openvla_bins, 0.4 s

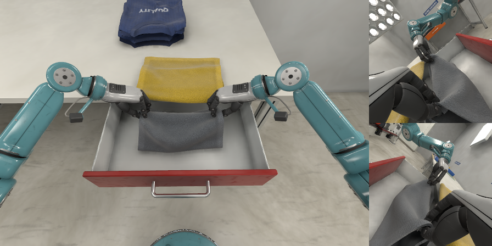R 105 -30 559, -24 50 83, -95 -30 -9, 3, tips 15 38 123, 21 56 125, 4 57 125. L -133 -29 557, 24 50 83, -95 31 9, 2, tips 15 -35 126, 21 -52 126, 5 -52 126. Base. Head 0 56. Camera 1239, 0 -56 -83

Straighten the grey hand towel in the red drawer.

128 138 121 114 128 128 1 128 128 128 128 128 128 128 128 128 128 140 120 115 128 128 0 128 128 128 128 128 128 128 128 128 128 128 128 128 128
